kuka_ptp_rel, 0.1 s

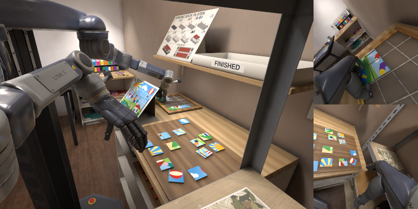R joints 32 77 -96 136 40 -102 98, 343 -80 174, 0 0 -100, 100 0 0, 96, tips 15 -12 123, 21 106 124, 4 106 125, -13 107 122, -28 104 102. L joints 88 71 -105 65 44 -85 118, 286 665 13, 0 0 -100, 62 -79 0, 28, tips 16 -17 107, 16 -77 108, 6 -45 64, -10 -42 58, -22 -41 53. Torso joints 624. Base. Camera 535 -444 458, -23 89 -39, 97 26 1

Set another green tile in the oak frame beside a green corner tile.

L: PTP_REL {A1 0.03, A2 0.20, A3 0.17, A4 0.10, A5 0.11, A6 -0.18, A7 -0.16}
L: GRIP(28.6)
L: SET_thumb({thumb_x 0.1, thumb_y 2.0, thumb_z 0.0})
L: SET_index({index_x 0.1, index_y -2.0, index_z 0.1})
